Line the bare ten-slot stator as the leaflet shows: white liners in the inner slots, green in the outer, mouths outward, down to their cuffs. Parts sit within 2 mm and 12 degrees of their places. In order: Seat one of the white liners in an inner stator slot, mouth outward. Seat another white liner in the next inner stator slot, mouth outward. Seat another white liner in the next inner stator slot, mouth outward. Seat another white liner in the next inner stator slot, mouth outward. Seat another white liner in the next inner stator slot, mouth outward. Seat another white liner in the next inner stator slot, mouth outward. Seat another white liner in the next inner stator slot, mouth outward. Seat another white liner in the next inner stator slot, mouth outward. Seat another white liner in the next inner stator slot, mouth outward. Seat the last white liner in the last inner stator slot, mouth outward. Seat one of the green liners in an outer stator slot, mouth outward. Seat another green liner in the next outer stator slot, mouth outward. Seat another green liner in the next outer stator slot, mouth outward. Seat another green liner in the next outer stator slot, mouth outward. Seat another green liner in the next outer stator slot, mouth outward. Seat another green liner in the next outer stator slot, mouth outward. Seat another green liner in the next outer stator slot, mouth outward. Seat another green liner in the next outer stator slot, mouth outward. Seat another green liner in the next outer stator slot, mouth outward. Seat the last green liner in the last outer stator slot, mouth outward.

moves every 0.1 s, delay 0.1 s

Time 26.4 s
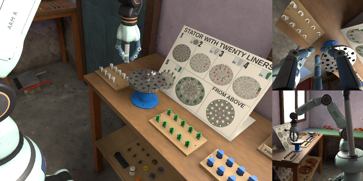C537 R498606442500600500587500451019t500482647i515509647m485509647e451504381

R481520509500447500500
R482523509500449500500
R483526508500454500500
R486528506500466501500
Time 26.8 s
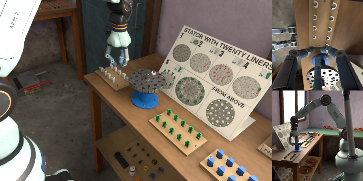C537 R490615445500600500596500529019t500482647i515509647m485509647e450505385

R491527504500480501500
R495522502500491500500
R498515501
R499507500
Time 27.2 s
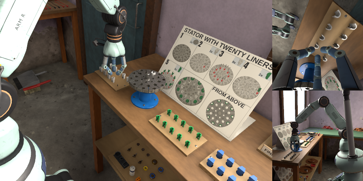C537 R485627447500600500580500561019t500482647i515509647m485509647e451509390

hold
hold
hold
hold
R501506500
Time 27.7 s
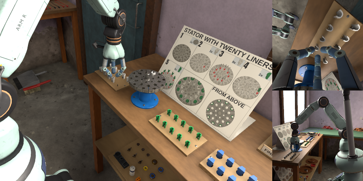C537 R485628447500600500580500560019t500482647i515509647m485509647e451510391

R501512499500501500500
R500513499
R500509500500501500500
R500504500
